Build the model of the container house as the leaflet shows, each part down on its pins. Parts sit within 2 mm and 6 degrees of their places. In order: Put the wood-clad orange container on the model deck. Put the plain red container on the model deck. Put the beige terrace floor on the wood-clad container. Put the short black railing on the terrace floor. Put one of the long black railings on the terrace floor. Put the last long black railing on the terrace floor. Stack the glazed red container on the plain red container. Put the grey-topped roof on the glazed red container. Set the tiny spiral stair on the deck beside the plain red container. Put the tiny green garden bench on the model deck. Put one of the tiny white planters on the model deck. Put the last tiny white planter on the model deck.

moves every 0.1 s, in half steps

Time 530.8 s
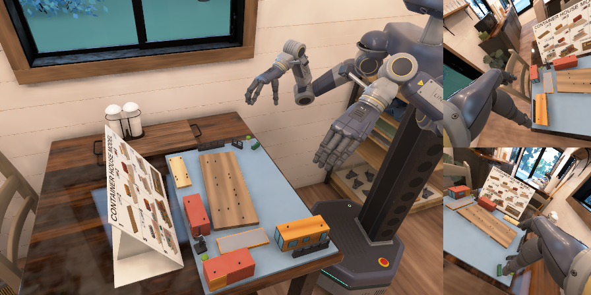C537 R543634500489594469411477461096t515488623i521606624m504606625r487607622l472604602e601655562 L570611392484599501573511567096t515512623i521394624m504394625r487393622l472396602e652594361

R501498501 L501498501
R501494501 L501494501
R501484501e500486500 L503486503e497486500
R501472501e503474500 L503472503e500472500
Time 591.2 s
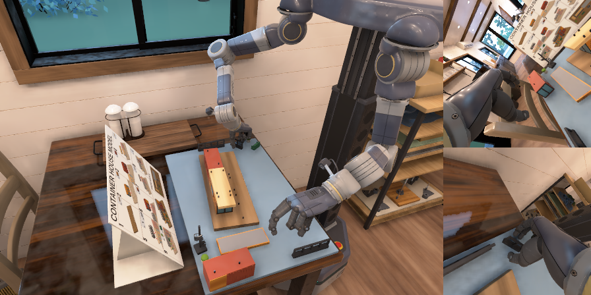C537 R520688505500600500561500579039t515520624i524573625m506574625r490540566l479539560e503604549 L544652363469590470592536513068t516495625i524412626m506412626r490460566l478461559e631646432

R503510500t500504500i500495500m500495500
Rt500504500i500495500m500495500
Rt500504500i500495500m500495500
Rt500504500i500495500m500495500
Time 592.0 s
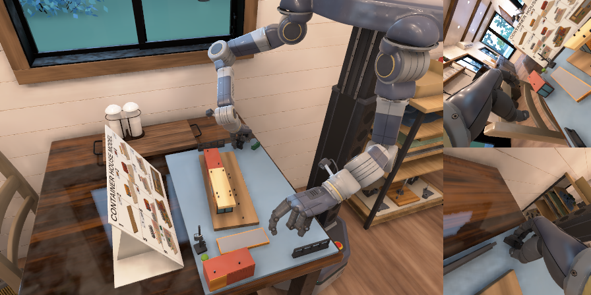C537 R520689505500600500561500579017t515530625i524561625m506561625r490540566l479539560e503605548 L544652363469590470592536513068t516495625i524412626m506412626r490460566l478461559e631646432

Rt500505500i500495500m500495500
Rt499505500
Rt500501500i500499500m500499500
Rt500505498i499498499m500498499
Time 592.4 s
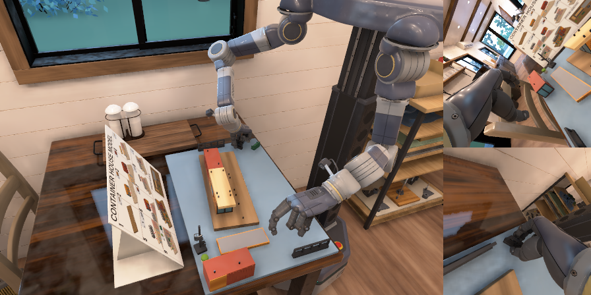C537 R520689505500600500561500579010t515533625i524558626m506558626r490540566l479539560e503605548 L544652363469590470592536513068t516495625i524412626m506412626r490460566l478461559e631646432

R501500501500502500500t501509497i499496498m500496498r500500497l500500498
Rt501512496i499494498m500495497
Rr500500497l501500497
R501498501m500494497r500500497l501500497
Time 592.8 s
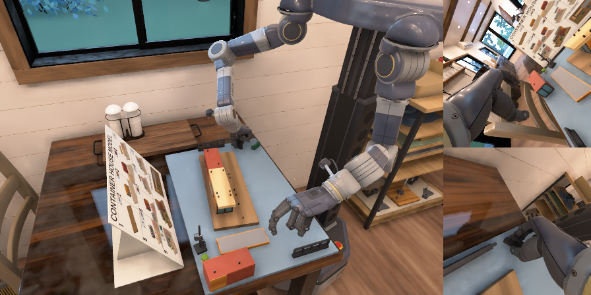C537 R520689505500600500561500579008t515534624i524557625m506557625r490540563l479539557e503605548 L544652363469590470592536513068t516495625i524412626m506412626r490460566l478461559e631646432

R501490501i499494498r500500497
R501480501t501511497r500500497l500500498
R501464501m499495498r500500497l500500498
R501454501
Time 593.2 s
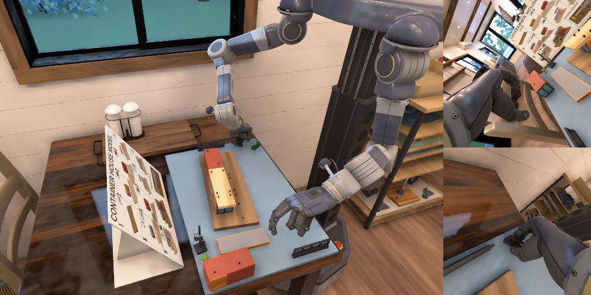C537 R520685505500600500561500579008t515534624i524557625m507557625r490540560l479539554e502603550 L544652363469590470592536513068t516495625i524412626m506412626r490460566l478461559e631646432

R501456501r500501497l500501498e490476505
R501462501
R501474499
R501486499r500501499l500501499
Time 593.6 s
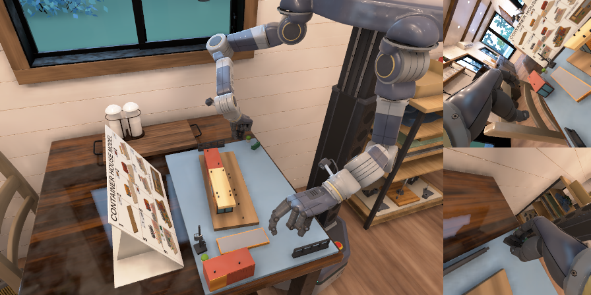C537 R520677505500600500561500579008t515534624i524557625m506557625r490541557l479540552e501599551 L544652363469590470592536513068t516495625i524412626m506412626r490460566l478461559e631646432

hold
hold
Rr499501499l500501499
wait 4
R500498503
hold
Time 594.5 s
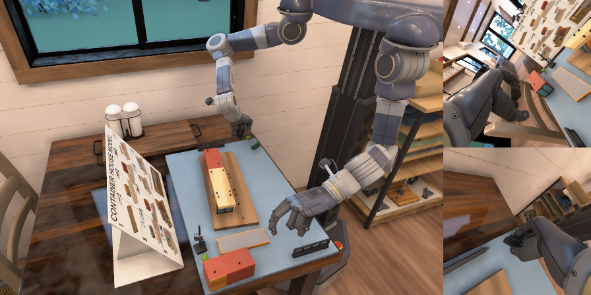C537 R520676505500600500561500579008t515534624i524557625m506557625r490542556l478542551e501599551 L544652363469590470592536513068t516495625i524412626m506412626r490460566l478461559e631646432

hold
hold
R503492497
R501484490
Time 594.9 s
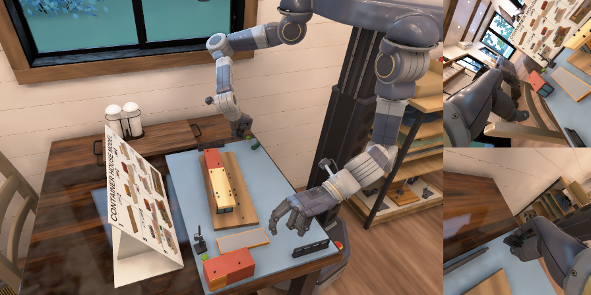C537 R520675505500600500561500579008t515534624i524557625m506557625r490542556l478542551e501599551 L544652363469590470592536513068t516495625i524412626m506412626r490460566l478461559e631646432

R498476473499506501500
R493470455500514500500e487492467
R489470435501528501500e480478451
R489472424501542501500e483482451
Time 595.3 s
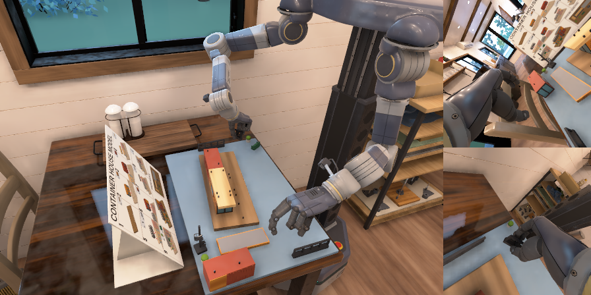C537 R518669493499600501573500568008t515534624i524557625m506557625r490542556l478542551e498596544 L544652363469590470592536513068t516495625i524412626m506412626r490460566l478461559e631646432

R489476427500550500500e492496465
R490482434499552499500
R489484438499554501500
R489486438499554501500
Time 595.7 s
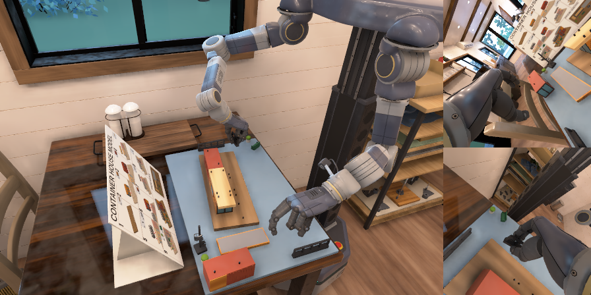C537 R515665478499600501594500534008t515534624i524557625m506557625r490542556l478542551e497597538 L544652363469590470592536513068t516495625i524412626m506412626r490460566l478461559e631646432

R490486437500554500500
R490486437500554500500
R490486437500552500500
R491486440499552501500
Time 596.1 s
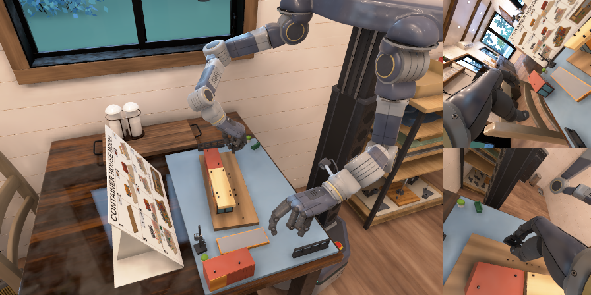C537 R513662464500600502600500494008t515534624i524557625m506557625r490542556l478542551e498600535 L544652363469590470592536513068t516495625i524412626m506412626r490460566l478461559e631646432

R491488440499554501500
R490488437500554500500
R490486437500552500500e499500486
R489486438499552501500e498496490
